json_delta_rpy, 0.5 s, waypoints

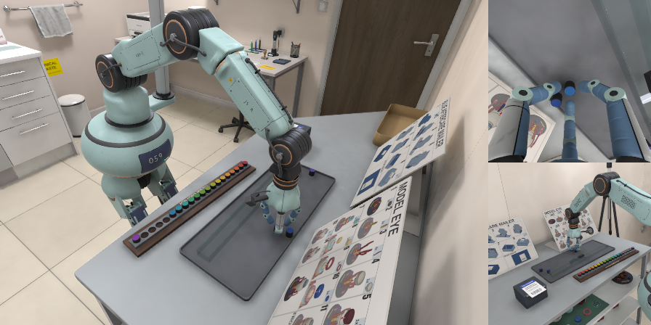R 611 -45 36, -1 0 -100, -40 92 1, 32, tips 0 -24 146, 21 12 147, -21 12 147. Base. Camera 798 -527 604, -44 69 -58, 84 55 2

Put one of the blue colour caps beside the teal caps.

{"arm": {"position": {"x": -0.9, "y": -0.8, "z": -8.7}, "rotation": {"roll": 0.0, "pitch": -0.1, "yaw": 0.0}, "grip": 0.10, "thumb": {"thumb_x": 0.0, "thumb_y": 8.8, "thumb_z": 0.0}, "index": {"index_x": -9.3, "index_y": -5.5, "index_z": 0.1}, "middle": {"middle_x": 8.7, "middle_y": -5.5, "middle_z": 0.1}}, "base": {"forward": -0.1, "left": 0.0, "turn_left": 0.0}}
